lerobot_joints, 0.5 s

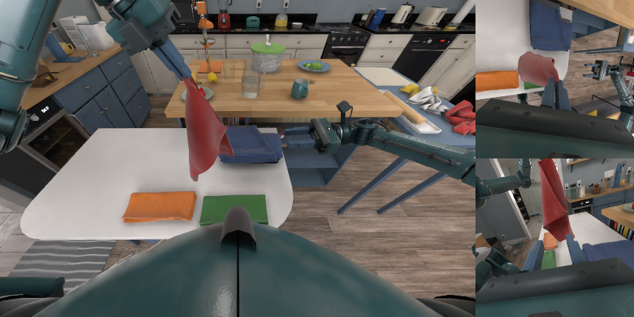R joints 68 60 -86 88 -9 60 -105, 471 -157 1081, 0 99 -10, 100 0 1, 44. L joints 88 36 -48 99 95 -103 -124, 473 118 1266, 21 -41 -89, -18 -91 38, 4. Torso joints 476. Base. Head 0 49. Camera 107 0 1401, 66 0 -75, 0 -100 0
{"right_j1.pos": 67.6, "right_j2.pos": 60.0, "right_j3.pos": -86.0, "right_j4.pos": 88.1, "right_j5.pos": -8.6, "right_j6.pos": 60.4, "right_j7.pos": -105.4, "right_grip.pos": 40, "left_j1.pos": 87.9, "left_j2.pos": 36.2, "left_j3.pos": -48.3, "left_j4.pos": 98.6, "left_j5.pos": 94.6, "left_j6.pos": -102.5, "left_j7.pos": -124.4, "left_grip.pos": 4, "t1.pos": 475.9, "forward.pos": 0.0, "left.pos": 0.0, "turn_left.pos": 0.0, "pan.pos": 0.1, "tilt.pos": 48.8}

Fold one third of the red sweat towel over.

{"right_j1.pos": 67.7, "right_j2.pos": 60.1, "right_j3.pos": -86.0, "right_j4.pos": 88.2, "right_j5.pos": -8.6, "right_j6.pos": 60.4, "right_j7.pos": -105.3, "right_grip.pos": 40, "left_j1.pos": 88.3, "left_j2.pos": 35.1, "left_j3.pos": -48.4, "left_j4.pos": 99.3, "left_j5.pos": 94.5, "left_j6.pos": -102.5, "left_j7.pos": -141.0, "left_grip.pos": 0, "t1.pos": 475.1, "forward.pos": 0.0, "left.pos": 0.1, "turn_left.pos": 0.0, "pan.pos": 0.1, "tilt.pos": 48.8}
